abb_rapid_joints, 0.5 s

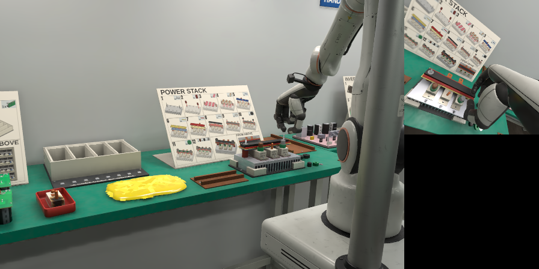R joints 32 -2 124 27 31 -59, 533 -207 124, 1 0 -100, 99 -14 1, 6, tips 24 47 155, 25 87 157, 9 62 105, -14 57 94, -30 55 85. Torso joints 428. Base. Camera -399 670 398, 85 -48 -22, -49 -87 2
MoveAbsJ [32.3,-1.6,124.3,27.0,30.9,-59.4], vmax, fine, tool0;
g_MoveTo 6.1;
Set_thumb [24.2,46.9,154.5];
Set_index [25.2,86.9,157.0];
Set_middle [8.7,61.7,104.9];
Set_ring [-13.6,56.7,93.9];
Set_little [-29.9,55.1,84.7];
Set_torso [427.8];
Set_base [0.0,0.0,0.0];

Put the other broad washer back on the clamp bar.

MoveAbsJ [48.3,10.7,110.4,30.8,55.3,-101.5], vmax, fine, tool0;
g_MoveTo 5.7;
Set_thumb [24.3,47.4,154.5];
Set_index [25.1,86.4,156.8];
Set_middle [8.4,61.3,104.8];
Set_little [-30.3,55.2,84.0];
Set_base [-0.1,0.1,0.0];
